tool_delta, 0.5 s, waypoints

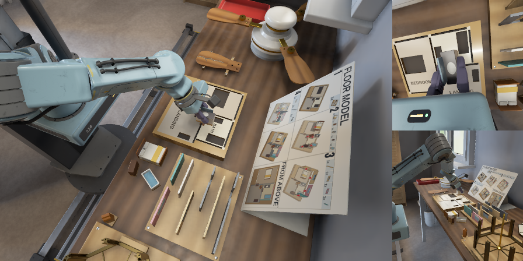R 29 567 368, 53 82 -19, -33 0 -94, 21. Base. Camera 688, 0 87 50, 100 0 0

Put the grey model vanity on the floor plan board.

R495444548498500503494 B500500500
